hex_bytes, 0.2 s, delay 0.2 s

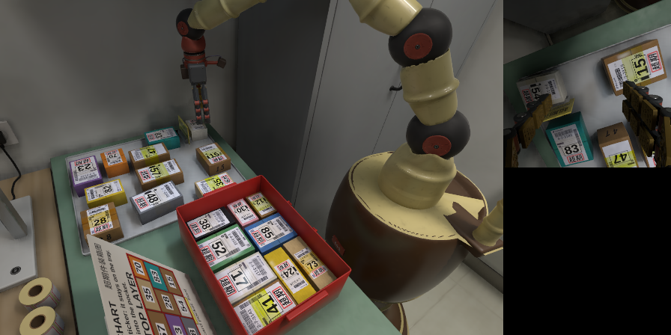R -146 512 890, 5 100 0, 23 -1 -97, 94. Base. Camera 672, 3 65 76, 100 -5 0

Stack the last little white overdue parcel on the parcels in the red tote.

7C565E8D58107EF72F493800800800
